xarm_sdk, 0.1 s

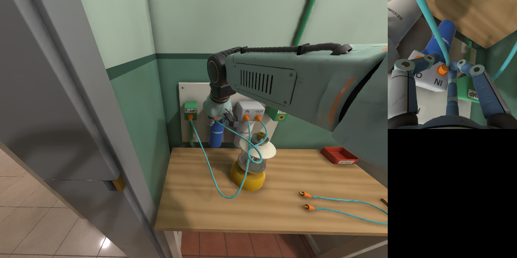R 568 151 251, 49 1 -87, -1 100 1, 16, tips 0 -33 146, 3 2 145, -9 5 147. Base. Camera 111 213 523, 82 3 -57, 4 -100 0
arm.set_servo_cartesian([567.8, 151.0, 251.0, 179.4, 29.4, -179.7])
arm.set_gripper_position(93)
arm.move_thumb(0.0, -33.2, 145.9)
arm.move_index(2.8, 1.9, 144.7)
arm.move_middle(-9.2, 5.5, 147.2)
base.move(0.0, 0.0, 0.0)

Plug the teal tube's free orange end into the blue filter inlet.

arm.set_servo_cartesian([567.8, 149.8, 251.4, 179.4, 29.4, -179.9])
arm.move_thumb(0.0, -33.6, 145.9)
arm.move_index(3.5, 1.9, 144.4)
arm.move_middle(-7.3, 2.7, 145.5)
base.move(0.1, 0.0, 0.0)
